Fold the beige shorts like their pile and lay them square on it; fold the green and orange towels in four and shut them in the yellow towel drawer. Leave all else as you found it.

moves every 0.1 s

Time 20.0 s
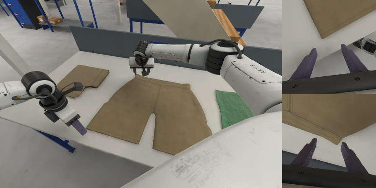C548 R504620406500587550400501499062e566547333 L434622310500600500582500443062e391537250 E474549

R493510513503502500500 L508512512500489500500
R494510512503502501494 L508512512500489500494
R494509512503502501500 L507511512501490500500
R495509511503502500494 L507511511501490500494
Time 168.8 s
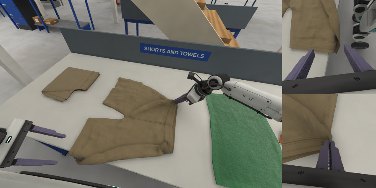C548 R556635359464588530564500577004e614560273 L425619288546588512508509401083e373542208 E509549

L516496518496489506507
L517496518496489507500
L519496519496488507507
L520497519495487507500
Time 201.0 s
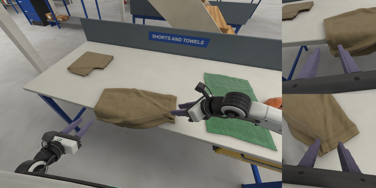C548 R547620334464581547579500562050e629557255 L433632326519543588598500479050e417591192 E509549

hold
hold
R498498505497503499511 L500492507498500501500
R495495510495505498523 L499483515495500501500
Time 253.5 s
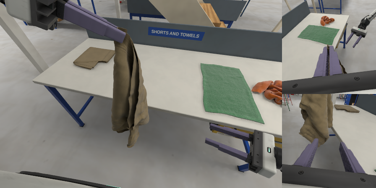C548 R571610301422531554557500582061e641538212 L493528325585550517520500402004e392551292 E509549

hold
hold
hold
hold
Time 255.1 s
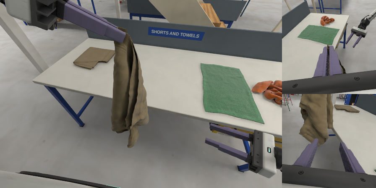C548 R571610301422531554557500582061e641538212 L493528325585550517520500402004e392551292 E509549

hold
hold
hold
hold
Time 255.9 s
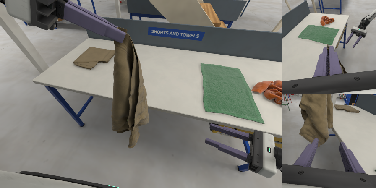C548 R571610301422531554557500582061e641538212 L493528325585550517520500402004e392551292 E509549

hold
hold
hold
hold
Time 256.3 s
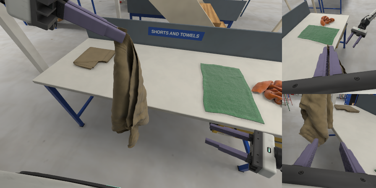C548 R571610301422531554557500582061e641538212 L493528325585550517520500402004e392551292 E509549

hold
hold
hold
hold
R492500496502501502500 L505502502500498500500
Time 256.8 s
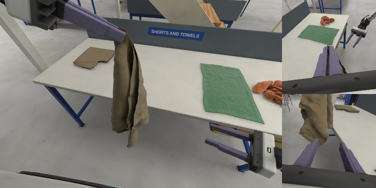C548 R571610301422531554557500582061e641538212 L493528325585550518521500402004e392551292 E509549

R485501492504502504497 L510505504500496500500
R479502488505503506500 L514507505500494499500
R478503487505504506500e500506509 L515508506500493499500
R486502492503503504500e500506504 L510505504
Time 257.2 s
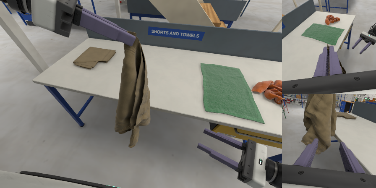C548 R563611296422522559560499580061e641538215 L498530327583550524528500404004e393551294 E509549

Re499503502
R499499500e499500501
Re499500500
Re499501499
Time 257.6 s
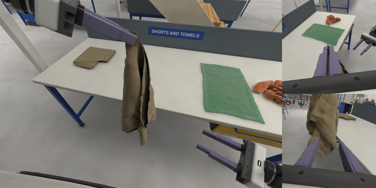C548 R561610295422520560561499579058e641539215 L499530328583550525529500404004e394551294 E509549

Re499500499
Re499500499
Re499500499
Re499501499
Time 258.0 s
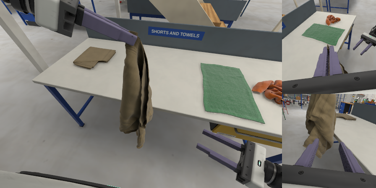C548 R561610295422520560561499579058e641539215 L499530328583550525529500404004e394551294 E509549

Re499500499 L500500500
Re499500499
Re499500500
Re499501500
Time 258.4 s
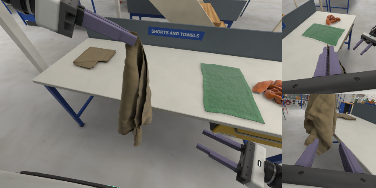C548 R561610295422520560561499579058e641539215 L499531328583550525529500404004e394551294 E509549

Re499501499
Re499501499
Re499500500
Re499500500
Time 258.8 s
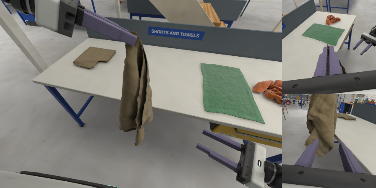C548 R561610295422520560561499579058e641540214 L499531328583550525529500404004e394551294 E509549

Re499501500
Re499501499
Re499500499
Re499500499
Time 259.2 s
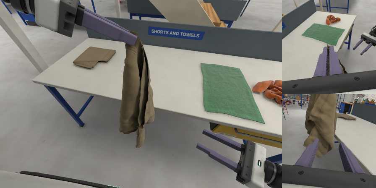C548 R561610295422520560561499579058e641540214 L499530328583550525529500404004e394551294 E509549

Re499500500
Re497511484
hold
Re496513478
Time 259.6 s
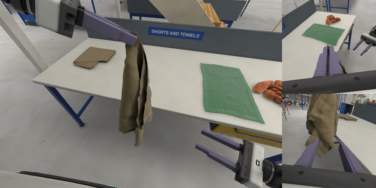C548 R560610295422520559560500580058e641541214 L499531328583550525529500404004e394551294 E509549

Re495514475
Re494515471
Re492518468
Re491517465
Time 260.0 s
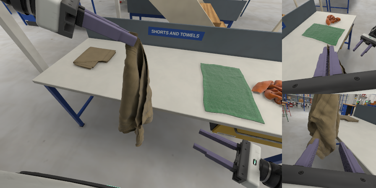C548 R558610295420518558559501581058e640545210 L499531328583550525529500404004e394551294 E509549

R512502499500504498500e489519464 L501500500500499500500
R502504493502505501500e484527460 L507504503500496500500
R485504487505506505500e479535463 L515509507500493500500
R473502486507506508500 L518510508501492499500
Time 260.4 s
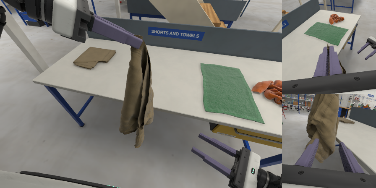C548 R555612292424512564564500576058e633556196 L504534330581550531536500407004e395551296 E509549

R473502486507505507497 L517509508501492499500
R477501487505504506500 L514508506500493500500
R482501489504502505500 L512506505500494500500
R490501494502501503500 L507504503
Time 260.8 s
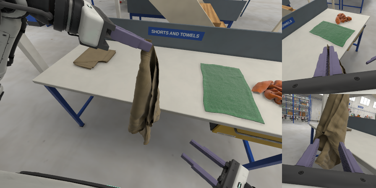C548 R546612287427501569569500573055e624568186 L509537332577550538544500410004e400552299 E509549

hold
R499500499500500500500
hold
hold
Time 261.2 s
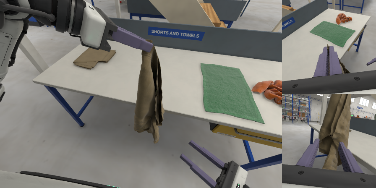C548 R546612286428500569569500572055e623569185 L510537332577550538545500410004e400552299 E509549

hold
hold
hold
hold
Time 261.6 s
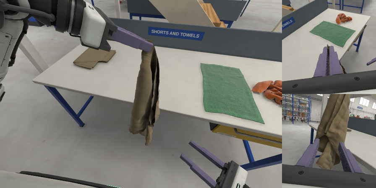C548 R546612286427500569569500573055e623569185 L510537333577550538545500410004e400552299 E509549

hold
hold
hold
hold
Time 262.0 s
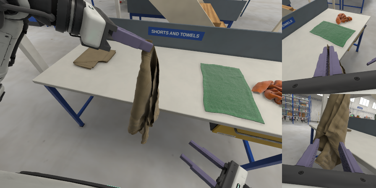C548 R546612286427500569569500573055e623569185 L510537333577550538545500410004e400552299 E509549

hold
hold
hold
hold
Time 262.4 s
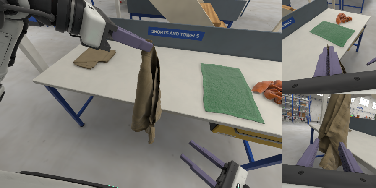C548 R546612286427500569569500573055e623569185 L510537333577550538545500410004e400552299 E509549

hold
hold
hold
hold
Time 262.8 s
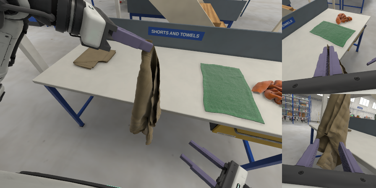C548 R546612286427500569569500573055e623569185 L510537333577550538545500410004e400552299 E509549

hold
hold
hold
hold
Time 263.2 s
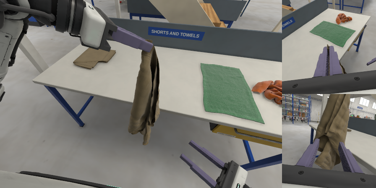C548 R546612286427500569569500573055e623569185 L510537333577550538545500410004e400552299 E509549

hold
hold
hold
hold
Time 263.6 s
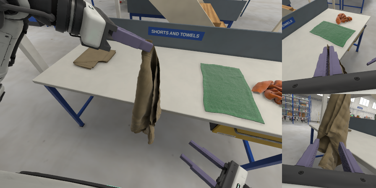C548 R546612286427500569569500573055e623569185 L510537333577550538545500410004e400552299 E509549

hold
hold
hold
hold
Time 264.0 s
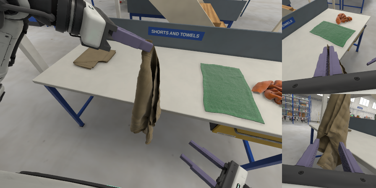C548 R546612286427500569569500573055e623569185 L510537333577550538545500410004e400552299 E509549

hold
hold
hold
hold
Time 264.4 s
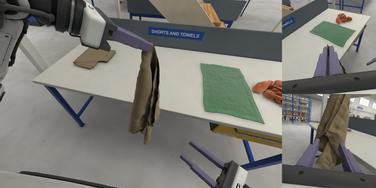C548 R546612286427500569569500573055e623569185 L510537333577550538545500410004e400552299 E509549

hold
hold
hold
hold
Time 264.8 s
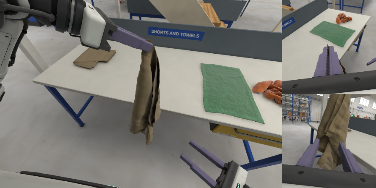C548 R546612286427500569569500573055e623569185 L510537333577550538545500410004e400552299 E509549

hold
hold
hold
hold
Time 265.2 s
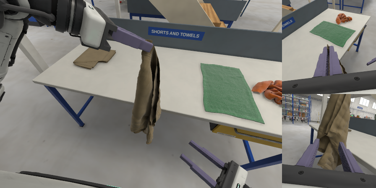C548 R546612286427500569569500573055e623569185 L510537333577550538545500410004e400552299 E509549

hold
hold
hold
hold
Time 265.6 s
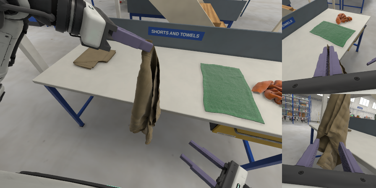C548 R546612286427500569569500573055e623569185 L510537333577550538545500410004e400552299 E509549

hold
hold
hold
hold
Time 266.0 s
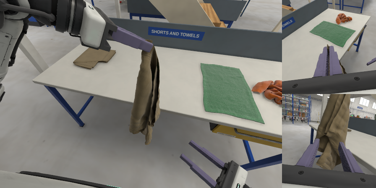C548 R546612286427500569569500573055e623569185 L510537333577550538545500410004e400552299 E509549

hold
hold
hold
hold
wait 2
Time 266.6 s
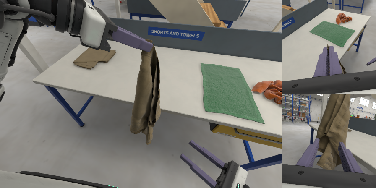C548 R546612286427500569569500573055e623569185 L510537333577550538545500410004e400552299 E509549

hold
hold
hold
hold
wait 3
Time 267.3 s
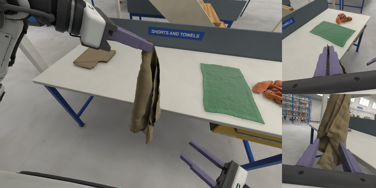C548 R546612286427500569569500573055e623569185 L510537333577550538545500410004e400552299 E509549

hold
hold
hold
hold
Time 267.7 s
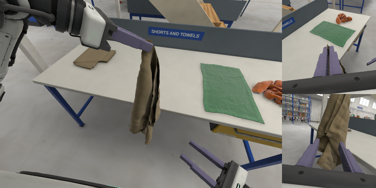C548 R546612286427500569569500573055e623569185 L510537333577550538545500410004e400552299 E509549

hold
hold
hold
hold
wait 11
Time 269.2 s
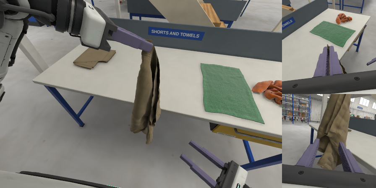C548 R546612286427500569569500573055e623569185 L510537333577550538545500410004e400552299 E509549

R491497504499503499500
R482494508497506498500e485511487
R477493510496508497500e478515484
R476493512495509497503e474519486
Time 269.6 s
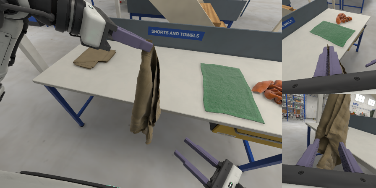C548 R539610289433505574574500567055e617573181 L510537333577550538545500410004e400552299 E509549

R474495516495511497500
R473497520495513496500
R474498524494513495500
R476499526493512495500e467534514
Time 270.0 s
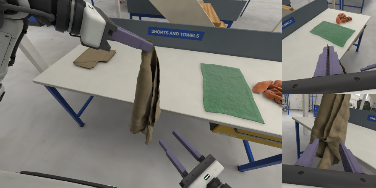C548 R528609298448514584585501552058e602586178 L510537333577550538545500410004e400552299 E509549

R480501526495510496500e473532522
R483502526497506498500e478528526
R486505526498503499500e486523529
R488507525e494517531
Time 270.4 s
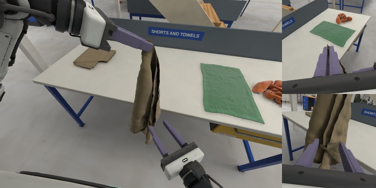C548 R520609309459521589591500542058e591599188 L510537333577550539545500411004e400552299 E509549

R491508523e500513530
R493508519
R496505511
hold
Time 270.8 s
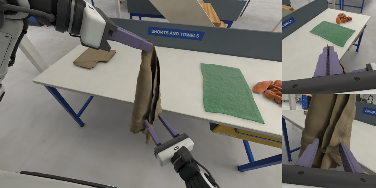C549 R516612318459521589591500542058e590603198 L510537332577550538545500410004e400552299 E509549

hold
hold
hold
R500500501500501500492
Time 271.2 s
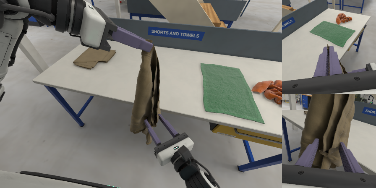C548 R517612318458521588590500543058e590603198 L510537333577550538545500410004e400552299 E509549

R501500503500503500500e494502500
Re500501504
R500500501e507500507
Re509499508
